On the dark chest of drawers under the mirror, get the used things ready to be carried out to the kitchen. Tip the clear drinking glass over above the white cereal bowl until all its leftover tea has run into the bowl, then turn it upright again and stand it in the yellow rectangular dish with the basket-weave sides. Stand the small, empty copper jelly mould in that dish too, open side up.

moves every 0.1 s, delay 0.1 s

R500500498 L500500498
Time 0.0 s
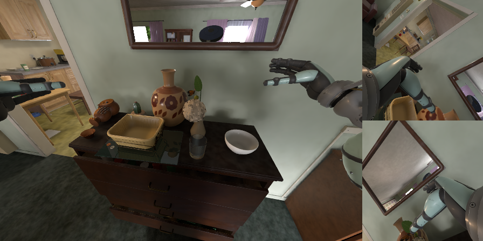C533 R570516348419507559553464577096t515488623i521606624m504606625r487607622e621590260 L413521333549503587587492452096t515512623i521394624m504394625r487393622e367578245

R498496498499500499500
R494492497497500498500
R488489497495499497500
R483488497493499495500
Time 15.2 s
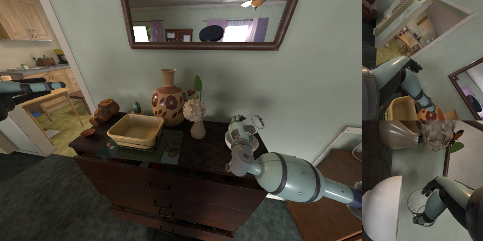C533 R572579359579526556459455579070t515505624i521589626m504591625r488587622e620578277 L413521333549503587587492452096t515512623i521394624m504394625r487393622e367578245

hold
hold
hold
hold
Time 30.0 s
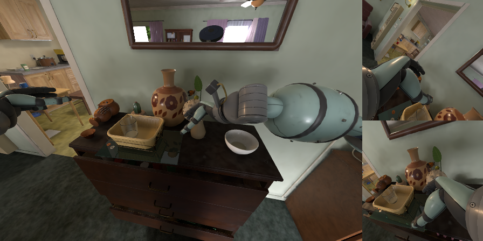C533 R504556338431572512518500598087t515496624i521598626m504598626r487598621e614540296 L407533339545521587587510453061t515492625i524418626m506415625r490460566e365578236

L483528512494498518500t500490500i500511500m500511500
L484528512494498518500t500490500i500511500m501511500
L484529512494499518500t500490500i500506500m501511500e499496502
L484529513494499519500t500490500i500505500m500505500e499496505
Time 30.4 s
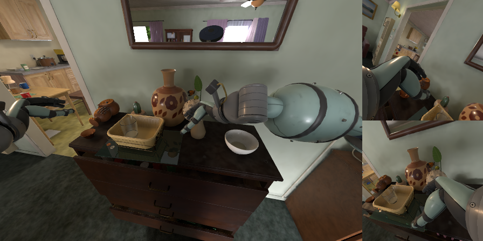C533 R504555338431572512518500598087t515496624i521598626m504598626r487598621e613540296 L401545345535539585583529452034t515479625i524432626m506429625r490460566e363575231

L484530513495499519500t500496500m500505500e501499508
L485529512495499518500t500496500e503504511
L485529512494499518500t500496499i500503499m500503499e504507513
L485528512494498518500t500490497i499505498m500505498r500500497e506509517
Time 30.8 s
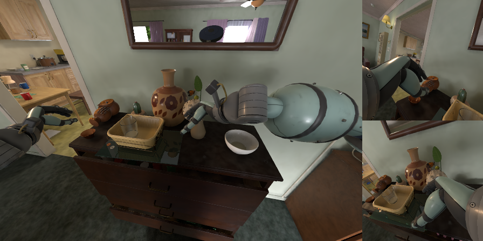C533 R504556338431572512518500598087t515496624i521598626m504598626r487598621e613540296 L394558351522553582573546450022t515472625i524436626m507436625r490460566e361572230

L485529513495498518500t500499500i500499500m499500500r499500500
L485529513495499518500m500498501r500500501
L485530513494499518500
L485529513494499519500
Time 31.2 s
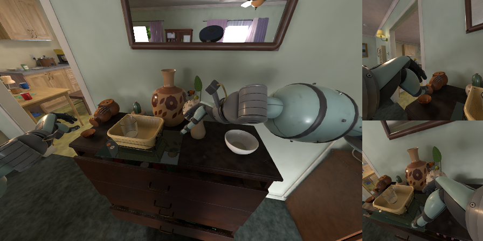C533 R504556338431572512518500598087t515496624i521598626m504598626r487598621e613540296 L388571358505563577560560447019t515469624i524436625m506436625r490460566e362574232

L486530513495499519500
L486530513495499518500
L487529512495499517500e511515520
L488526511495499516500
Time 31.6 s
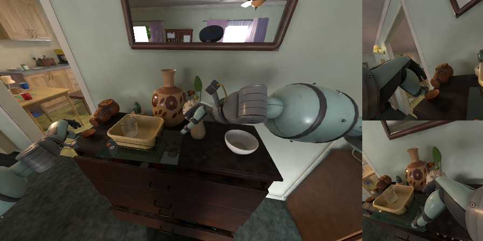C533 R504556338431572512518500598087t515496624i521598626m504598626r487598621e613540296 L381584364487568572543569442020t515470624i524436625m506435625r490460566e365578236

L489522509496499514500
L491518507497499511500
L493513505498499508500
L496509503498499506500
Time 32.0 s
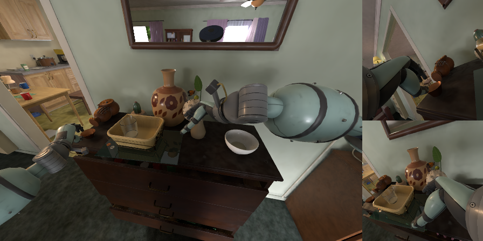C533 R504556338431572512518500598087t515496624i521598626m504598626r487598621e613540296 L377593368473568568530573439020t515470624i524436625m506435625r490460566e368581239

L498504500
hold
hold
hold
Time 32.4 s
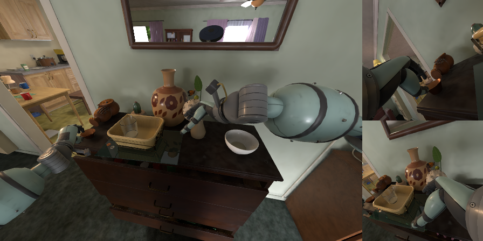C533 R504556338431572512518500598087t515496624i521598626m504598626r487598621e613540296 L376595369470568567527574438020t515470624i524436625m506435625r490460566e368583241

hold
hold
L499499497
L499498496
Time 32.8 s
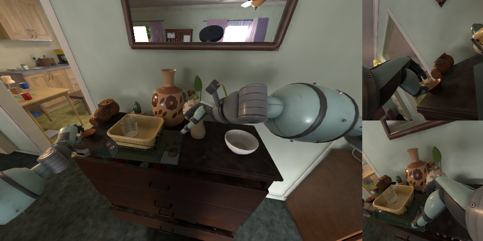C533 R504556338431572512518500598087t515496624i521598626m504598626r487598621e613540296 L376595369470568567528574438020t515470624i524436625m506435625r490460566e368583241

hold
hold
hold
L499504502
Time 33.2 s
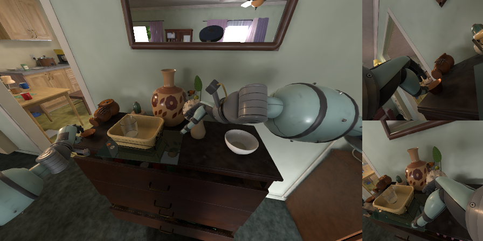C533 R504556338431572512518500598087t515496624i521598626m504598626r487598621e613540296 L376595369470568567528574438020t515470624i524436625m506435625r490460566e368582240

L499509507
L498515512
L497517514
L496516515
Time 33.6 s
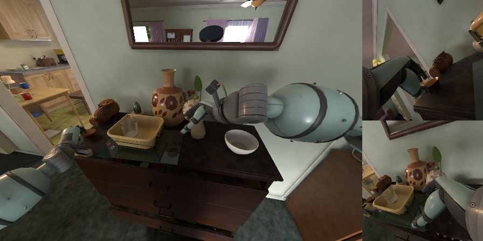C533 R504556338431572512518500598087t515496624i521598626m504598626r487598621e613540296 L375599373470568567528573438020t515470624i524436625m506435625r490460566e370585243

L495514513
L495511510
L496508506e510504517
Le507502514
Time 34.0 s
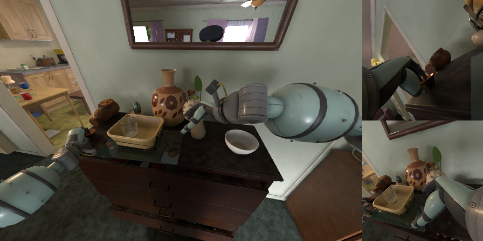C533 R504556338431572512518500598087t515496624i521598626m504598626r487598621e613540296 L373605379470568567528573438020t515470624i524436625m506435625r490460566e375589247

L499500499
hold
Lt500501500
Lt500498500i500502500m500502500
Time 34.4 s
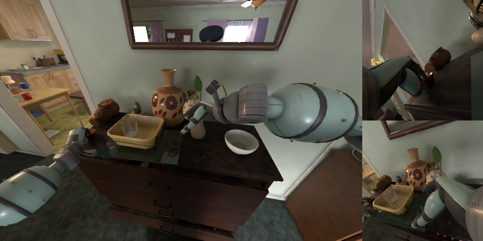C533 R504556338431572512518500598087t515496624i521598626m504598626r487598621e613540296 L373606379470568567528574438020t515470624i524436625m506435625r490460566e375589248

Lt500495500i500505500m500505500
Li500505500m500505500
Lt500496500i500505500m500505500
Lt500496500i500505500m500505500
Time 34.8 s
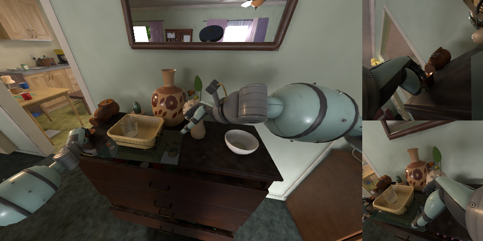C533 R504556338431572512518500598087t515496624i521598626m504598626r487598621e613540296 L373606379470568567528574438011t515466624i524440626m506440625r490460566e375589248

Lt500496500i500506500m500505500
Lt500496500i500506500m500506500
Li500506500m500506500
Lt500493497i499503498m499503498r500500499
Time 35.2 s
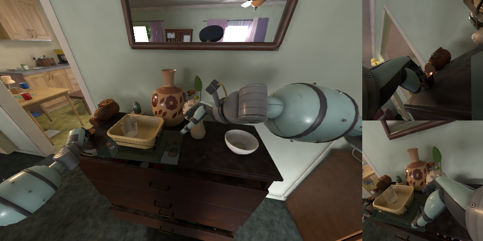C533 R504556338431572512518500598087t515496624i521598626m504598626r487598621e613540296 L373606379470568567528574438003t515463625i524446626m507445626r490460566e375589248

Lt501485494i498506497m499505496r500500497
L500499498t502478491i497507496m499507495
L500492498t502481492r500500497
L500483498i498509496m499509495r500500497
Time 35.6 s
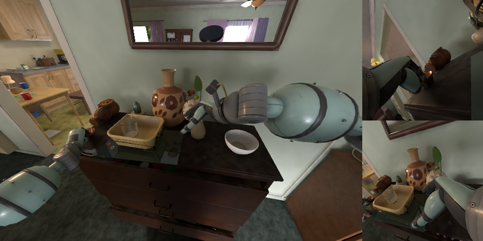C533 R504556338431572512518500598087t515496624i521598626m504598626r487598621e614540296 L373606379470568567528573438000t515461624i523447625m506446625r490460564e375589248

L499473498r500500497
L499468498r500500497
L500470498
L500477498m500509496r500499497
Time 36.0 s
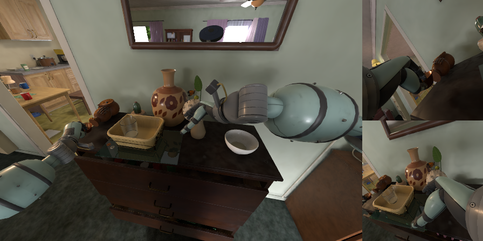C533 R504556338431572512518500598087t515496624i521598626m504598626r487598621e613540296 L373595379470568567528574438000t515461624i523447625m505446625r490460560e373585249

L500488498
hold
Lr500499498
hold
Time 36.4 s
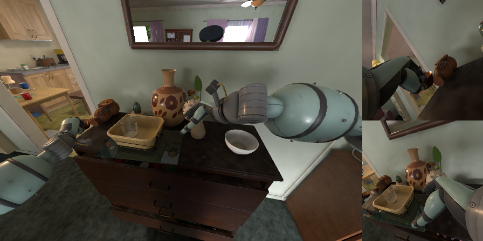C533 R504556338431572512518500598087t515496624i521598626m504598626r487598621e613540296 L373591379470568567528573438000t515461624i523447625m506446625r490459557e371582249

L500498498
L500492498
L502484498
L508478497500502500500e501492513
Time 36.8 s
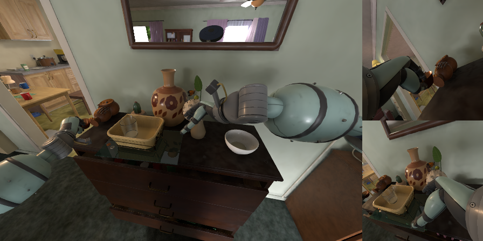C533 R504556338431572512518500598087t515496624i521598626m504598626r487598621e614540296 L373589379470568567528573438000t515461624i523447625m506446625r490458556e371582249

L516474496500503500500e500490514
L526471496499505500500
L535471496498506499500
L542473496498507499500
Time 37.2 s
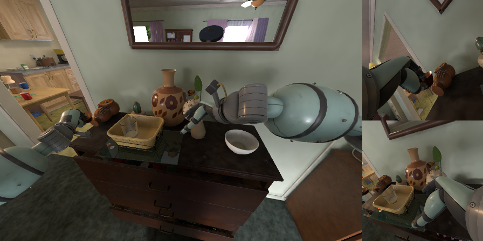C533 R504556338431572512518500598087t515496624i521598626m504598626r487598621e614540296 L381579379474569568524573436000t515461624i523447625m506446625r490458556e369577251

L549477495498509499500
L552479495498509499500
L552479495498509499500e513499526
L552483495499509499500e515500527
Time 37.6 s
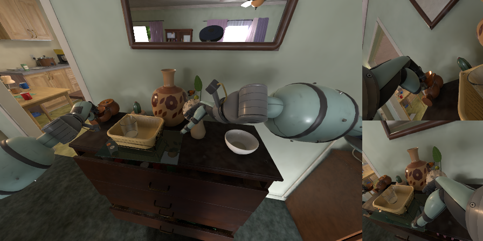C533 R504555338431572512518500598087t515496624i521598626m504598626r487598621e613540296 L402569377483571568517570431000t515461624i523447625m506446625r490458556e371576256

L553487495499509499500e518503528
L554495495498507500500e523509530
L554499496499505500500e527511531
L555505496499504499500e531514530
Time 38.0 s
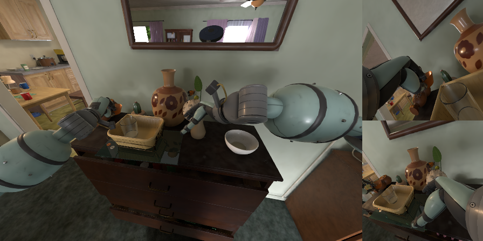C533 R504556338431572512518500598087t515496624i521598626m504598626r487598621e614540296 L424566375490573568510569428000t515461624i523447625m506446625r490458556e376576265

L556507496e534516530
L554509495500501500500
L552512495
L544515496499500500500
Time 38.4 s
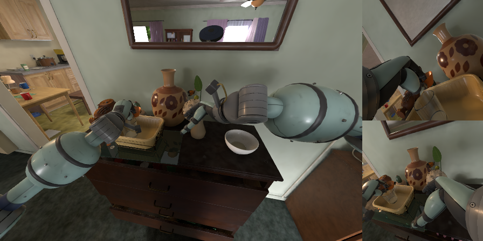C533 R504556338431572512518500598087t515496624i521598626m504598626r487598621e613540296 L447569374493573568508568427000t515461624i523447625m506446625r490458556e388582275

L535519497498500500500
L523523498497500499500e519509507
L514528498496500499500
L506531498495500499500
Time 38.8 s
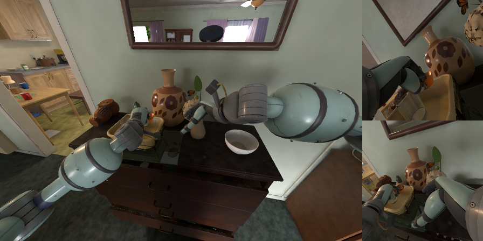C533 R504556338431572512518500598087t515496624i521598626m504598626r487598621e613540296 L460578373493575565509566425000t515461624i523447625m506446625r490458556e399588280

L502533499494500499500
L500529500495500500500
L500524499496500500500
L500518499497500500500
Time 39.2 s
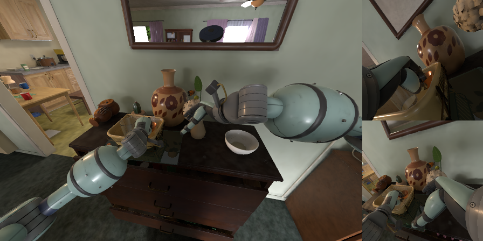C533 R504556338431572512518500598087t515496624i521598626m504598626r487598621e613540296 L461591373493580559509560420000t515461624i523447625m506446625r490458556e401593277

L500513498498500499500e502500502
L500506498499500500500e501498503
hold
L500498499
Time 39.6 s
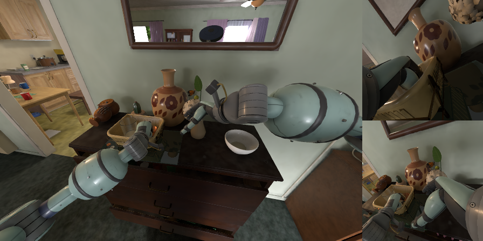C533 R504556338431572512518500598087t515496624i521598626m504598626r487598621e614540296 L461596373494582557509558419000t515461624i523447625m506446625r490458556e401594276

hold
hold
hold
hold
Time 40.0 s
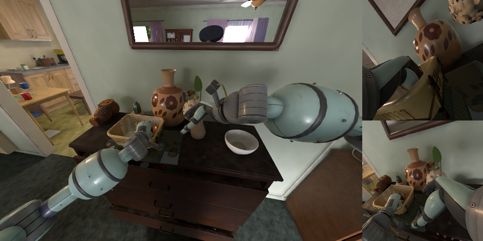C533 R504556338431572512518500598087t515496624i521598626m504598626r487598621e613540296 L461596373494582557509558419000t515461624i523447625m506446625r490458556e401594276

L501498499
hold
hold
hold
